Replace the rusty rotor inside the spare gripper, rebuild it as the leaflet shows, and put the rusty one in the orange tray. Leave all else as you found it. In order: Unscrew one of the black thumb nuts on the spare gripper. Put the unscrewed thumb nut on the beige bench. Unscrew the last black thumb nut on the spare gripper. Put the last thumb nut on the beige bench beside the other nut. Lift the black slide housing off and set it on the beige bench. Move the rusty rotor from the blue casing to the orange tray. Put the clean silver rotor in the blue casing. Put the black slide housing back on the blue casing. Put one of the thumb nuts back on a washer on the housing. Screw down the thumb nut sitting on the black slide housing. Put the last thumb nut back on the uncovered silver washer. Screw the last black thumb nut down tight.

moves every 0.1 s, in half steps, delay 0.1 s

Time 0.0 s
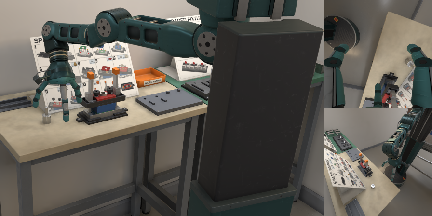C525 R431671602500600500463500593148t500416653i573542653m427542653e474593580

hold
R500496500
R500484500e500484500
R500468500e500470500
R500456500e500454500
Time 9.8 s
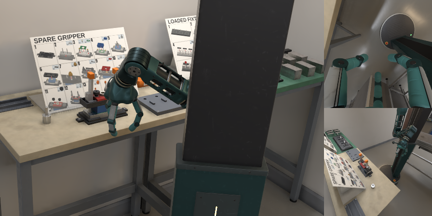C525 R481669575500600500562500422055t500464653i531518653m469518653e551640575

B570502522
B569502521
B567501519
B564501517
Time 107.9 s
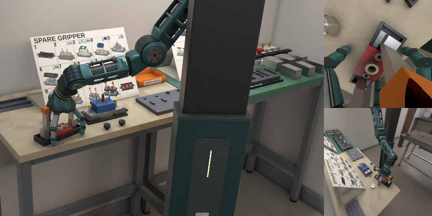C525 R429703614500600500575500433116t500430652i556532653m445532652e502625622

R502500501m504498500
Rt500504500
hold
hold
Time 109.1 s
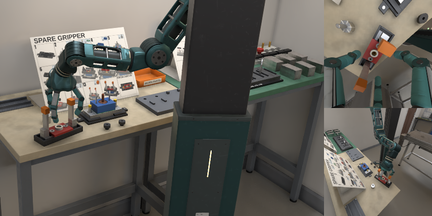C525 R429680614499600500574501433092t500444653i546527653m454527653e506627623

R503430506
R511442517501502498500
R523464534501504498500
R534484552498508499500
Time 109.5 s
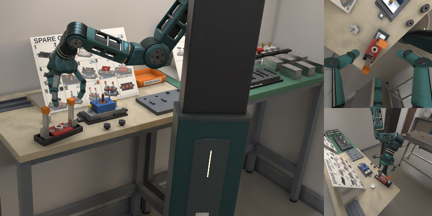C525 R431666617499600500574501433099t500442653i550529653m450529653e505627623

R545496569498510499500
R554502582501510498500
R559504590501512498500
R561504591500514500500
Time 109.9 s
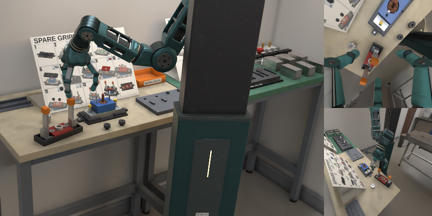C525 R441666632500600500569500427100t500442653i550529653m450529653e512632630

R561504591500512500500
R559504590503512499500
R553504580503512499500
R544508568501510498500
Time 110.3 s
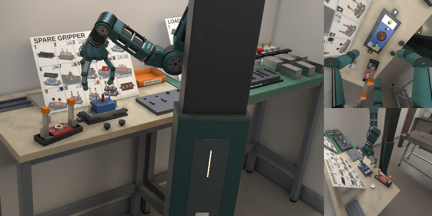C525 R454666652500600500562500421100t500442653i550529653m450529653e524636637

R532524551501506498500
R523540534501504498500
R511542517
R503532506
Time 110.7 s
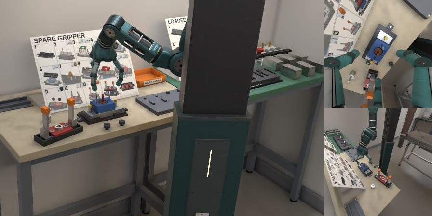C525 R461672662501600500558499418100t500442653i550529653m450529653e531638639

R502518501502500501500
hold
hold
hold
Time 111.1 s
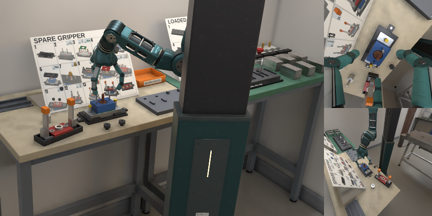C525 R461676662500600500558500418100t500442653i550529653m450529653e533639639

hold
R498510499t500506500i495497500m504497500
R500522500t500512500i491495500m509495500
R501532498t500512500i490494500m510494500
R500536500t500511500i490494500m510494500
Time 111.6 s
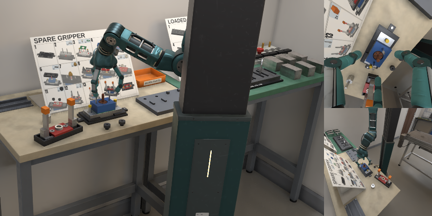C525 R461679662500600500558500418086t500450653i544526653m455526653e534639639

R500536500t500511500i490494500m510494500
R502532501t500512500i489494500m511494500
R500524500t500512500i489494500m511494500
R500516500t500513500i489494500m511494500
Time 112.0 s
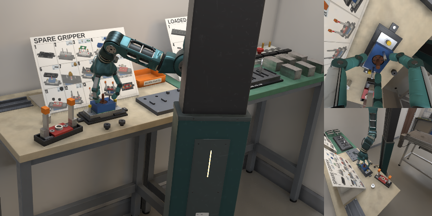C525 R461686662500600500558500418058t500464653i532519653m467519653e535639639

Rt500505500
R500502500t500512496i485492494m515492494
R500500500t500503500i498499500m502499500
Rt500504499i495497498m505497498
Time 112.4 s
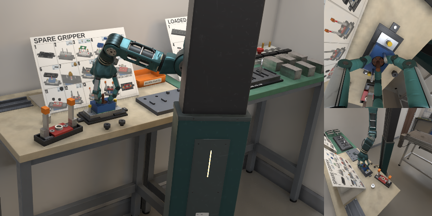C525 R461688662500600500558500418030t500476651i519511650m480512650e536639639

Rt500516493i480489490m520489490
Rt500499501i501501501m499500501
Rt500506498i493496497m507496497
Rt500490504i513507506m488507506
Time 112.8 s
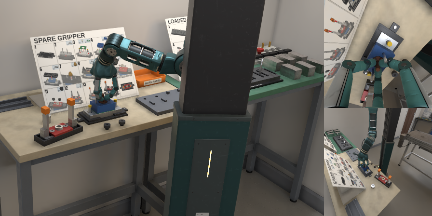C525 R461688662500600500558500418017t500481650i513508649m486508649e536639639

R500500500t500498502i504502504m496502504
Rt500499503i502501504m498501504
hold
Rt500504501i495497500m505497500
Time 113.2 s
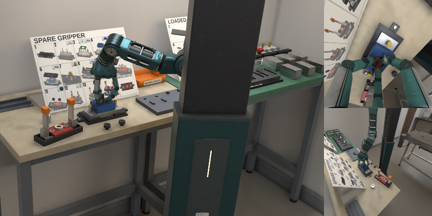C525 R461688662500600500558500418024t500480653i517510653m482510653e536639639

Rt500506500i495497500m505497500
Rt500506500i495497500m505497500
Rt500506499i495497499m505497499
Rt500506499i494497499m506497499
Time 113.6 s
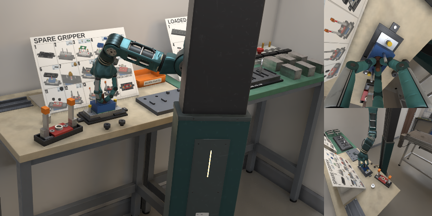C525 R461688662500600500558500418011t500486653i512507653m488507653e536639639

Rt500506500i495497500m505497500
Rt500503498i496497497m505497497
Rt500508495i488493492m512493492
Rt500514491i481489486m519489486
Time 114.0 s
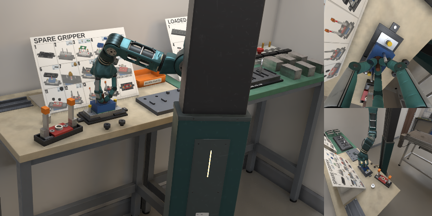C525 R461688662500600500558500418006t500489653i510506653m490506653e536639639

Rt500516491i480489486m520488486
hold
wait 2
R500496500
hold
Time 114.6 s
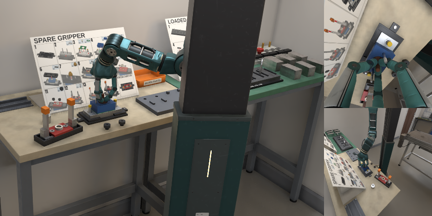C525 R461688662500600500558500418004t500490652i508505652m491505652e536639639

hold
hold
R500482500
R500464500
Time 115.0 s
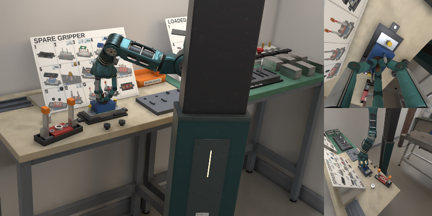C525 R461687662500600500558500418004t500490652i508505652m491505652e536639639

R500446500
R500436500
R500430500
R502432501
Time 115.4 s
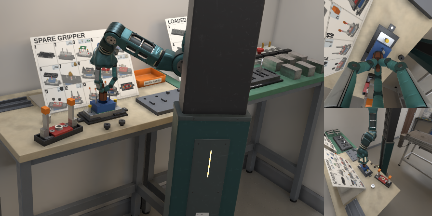C525 R461676662500600500558500418004t500490652i508505652m491505652e534639639

R509442509
R519456519500502500500
R533476535500506500500
R547492549498508499500
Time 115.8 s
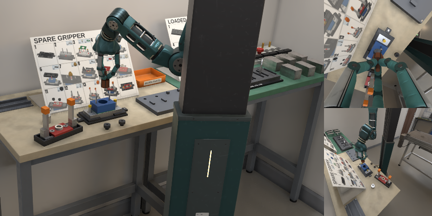C525 R463664665500600500557501418004t500490652i508505652m491505652e531638640

R559500565498510499500
R569502575501510498500
R574502579503510499500
R573502581502512501500
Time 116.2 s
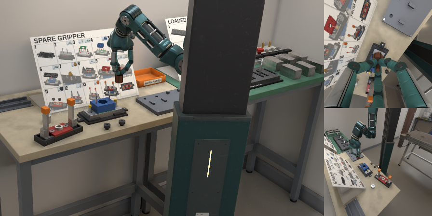C525 R477665679500600500551500414004t500490652i508505652m491505652e537639641

R575504582500512500500
R575502582501512498500
R575502582501512498500
R573502581503512499500
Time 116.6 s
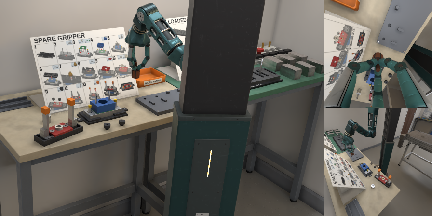C525 R493666697500600499543499410004t500490652i508505652m491505652e543640642

R567504584503512499500
R557506589502512501500
R536508595500516500500
R515508600501520498500
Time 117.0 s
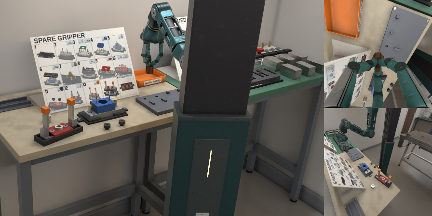C525 R506667715499600499534500406004t500490652i508505652m491505652e543639647

R495510605503520499500
R482512608503522499500
R475512604503522499500
R477512601503522499500
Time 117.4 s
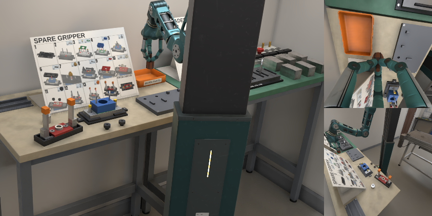C525 R504670741500600499518499402004t500490652i508505652m491505652e535633667

R479512588502518501500
R481514571502514501500i482489487m519488486
R486526549503510499500
R490536528503508499500
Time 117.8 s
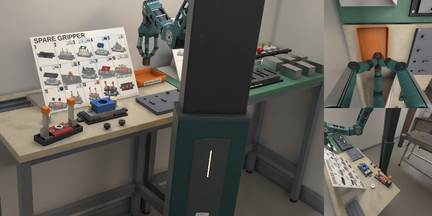C525 R501675757500600499507499400004t500490652i508505652m491505652e529626680

R494532512
R496520503
R498510499
hold
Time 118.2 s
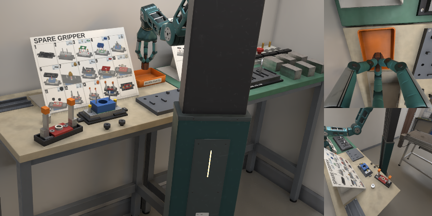C525 R501680759501600500505500400004t500490652i508505652m491505652e529625681

R498498499
hold
hold
hold
R501510498
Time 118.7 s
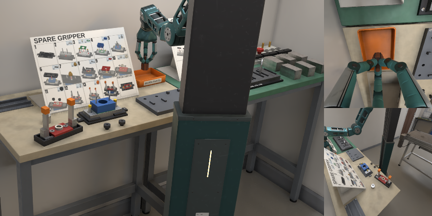C525 R500680758501600500505500400004t500490652i508505652m491505652e529625681

R501524498
R501540498
R500546500
R500540500
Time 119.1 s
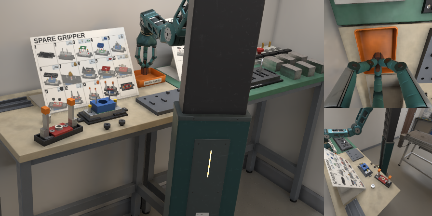C525 R500687758501600500505500400004t500490652i508505652m491505652e529625681

R500528500
R500518500
R500510500
R500504500
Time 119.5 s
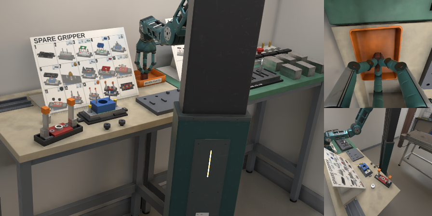C525 R500693758501600500505500400004t500490652i508505652m491505652e528625681

hold
Ri482490488m519488486
Rm519488486
Rt500511493i486492491m515490490
Rt500504498i495497497m505497497
Rt500499500i501500500m499500500
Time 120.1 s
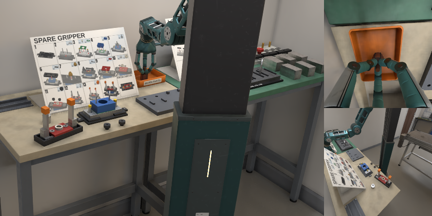C525 R500694758500600500505500400004t500490652i508505652m491505652e528625682

Rt500499500
Rt500498500i501501500m499501500
R500500500t500498499i502501499m499501499
Rt500494500i505503500m495503500
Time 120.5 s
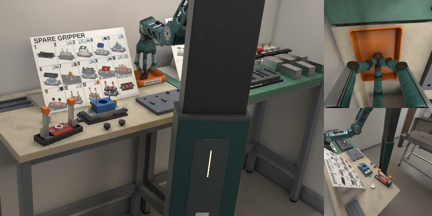C525 R500693758500600500505500400009t500487652i510506652m489507653e528625682

Rt500489500i510506500m491505500
Rt500485500i514508500m487508500
Rt500488500i512507500m489506500
hold
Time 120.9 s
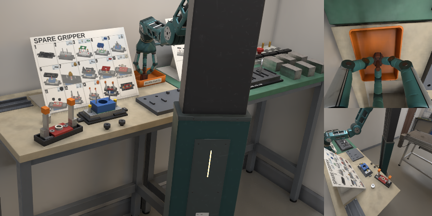C525 R500693758500600500505500400033t500474652i521512652m479512652e528625682

hold
R501498498
R501484498
R500466500
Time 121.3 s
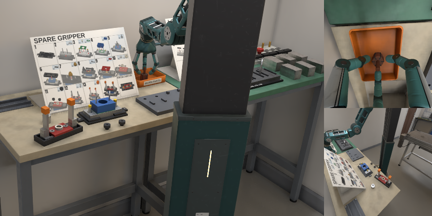C525 R500693758500600500505500400044t500470652i526515652m474515652e528625682

R499448497
R500440491500498500500
R500448473500496500500
R500460453500494500500
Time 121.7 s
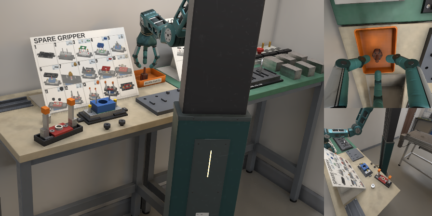C525 R500683758500600501505501400044t500470652i526515652m474515653e529626680

R500470430498492499500
R501474415498490499500
R502478402498488499500
R501478394497488501500
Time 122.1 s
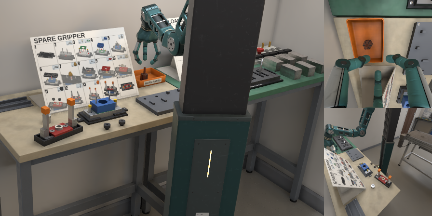C525 R500676744500600501511501401044t500470652i526515652m474515653e532632669

R501476394497488501500
R501476394498488499500
R494476395498486499500
R482478396498486499500
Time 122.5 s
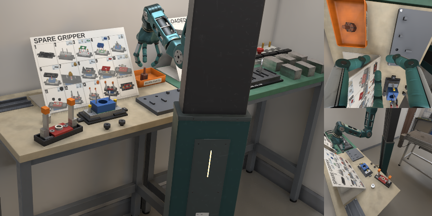C525 R501671721500600501520501402044t500470652i526515652m474515653e538638653

R466482401498486499500
R448484410497484501500
R432486419497484501500
R418490428498484499500
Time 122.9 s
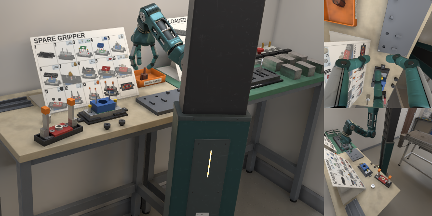C525 R494666700500600501531501405044t500470652i526515652m474515653e542640643

R412492431498482499500
R413492434497482501500
R413490434497484501500
R415490433497484501500
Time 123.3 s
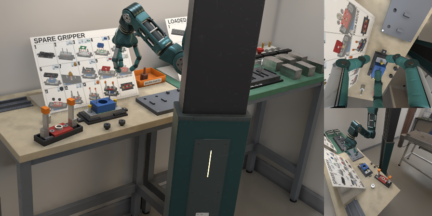C525 R474664683501600501544500410044t500470652i526515652m474515653e533638644

R415490433499484502500
R415490433499484502500
R415490433499484502500
R414492435500484500500
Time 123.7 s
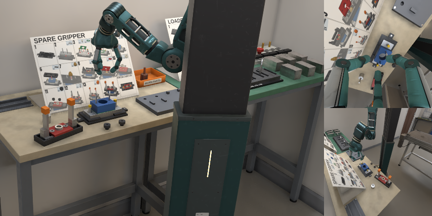C525 R458662670500600501553500415044t500470652i526515652m474515653e524636643

R412496436500484500500
R413502437497482501500
R412516440497484501500
R413528446499484502500
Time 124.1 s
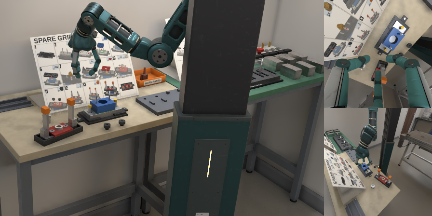C525 R439661656501600501563500422044t500470652i526515652m474515653e510631639

R413538450501486503500
R417544457499486502500
R428546465499488502500
R442544472498490504500
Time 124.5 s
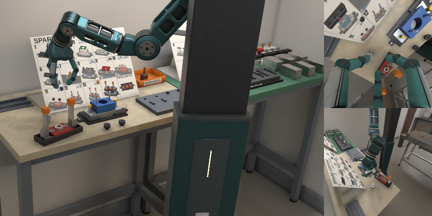C525 R421669645502600501571499430044t500470652i526515652m474515653e497623635

R462546482
R478548491501498503500
R490538497501498503500
R497524501
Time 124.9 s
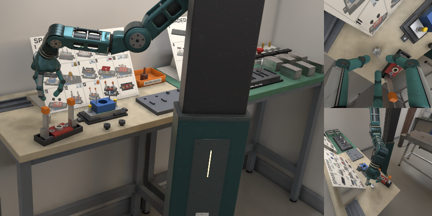C525 R411680641501600501575500434044t500470652i526515652m474515653e489616633

R502512501
R502504501
hold
hold
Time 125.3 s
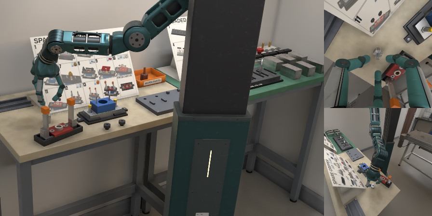C525 R411682641500600500575500434044t500470652i526515652m474515652e490616633

hold
hold
hold
R500502500
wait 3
R502516501t500504500i496498500m504498500
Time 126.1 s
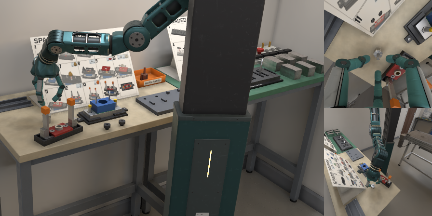C525 R411682641500600500575500434044t500470652i526515652m474515653e490616633

R502534501
R502548501t500504500
R499548502i497499499m503498499
R500538500t500507498i491495497m510494496
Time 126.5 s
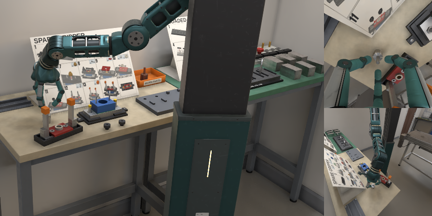C525 R411689641500600500575500434037t500473652i523513652m477513653e488615633

R500524500t500501500i498499500m503498499
R500512500t500507498i492495497m509495497
R500504500t500497501i504502502m495503502
Rt500497501
